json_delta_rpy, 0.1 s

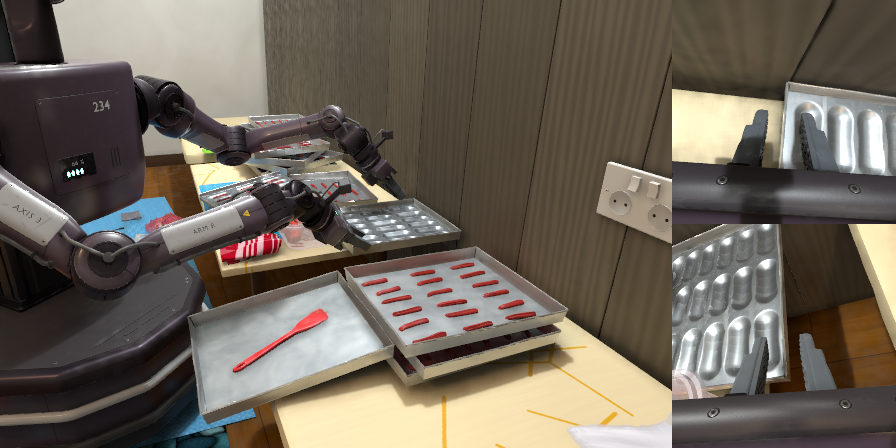R 515 339 42, 44 67 -59, 68 -69 -27, 28. L 493 668 45, 53 38 -76, 69 -71 13, 28. Camera 868 -559 481, -39 84 -38, 91 42 0

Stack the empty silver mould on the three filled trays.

{"right": {"position": {"x": -0.4, "y": 1.5, "z": -4.6}, "rotation": {"roll": -0.1, "pitch": 0.1, "yaw": -0.1}, "grip": 0.00}, "left": {"position": {"x": 0.9, "y": 0.0, "z": -5.0}, "rotation": {"roll": -0.1, "pitch": 0.2, "yaw": 0.0}, "grip": 0.00}}
